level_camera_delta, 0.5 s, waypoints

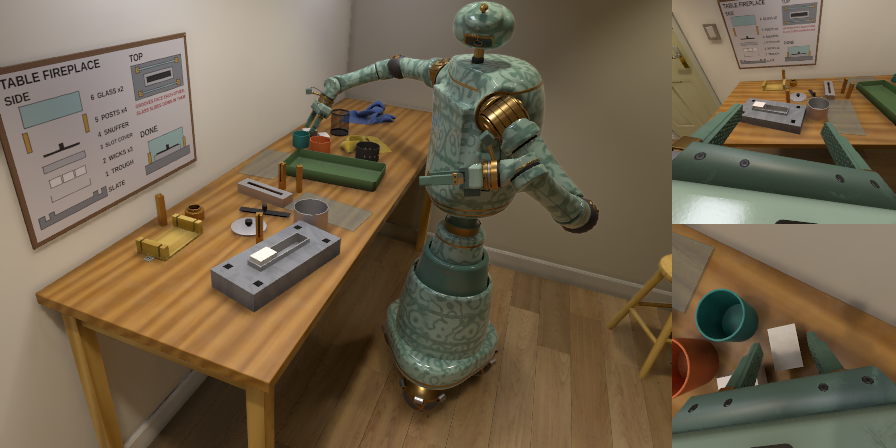R -72 709 2071, -47 87 -17, -33 0 94, 62. L 246 459 1032, -92 26 30, 37 29 88, 110. Base. Camera 761, 3 50 87, 100 -6 0

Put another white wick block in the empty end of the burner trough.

R501505500501500500468 L500500500 B500500500
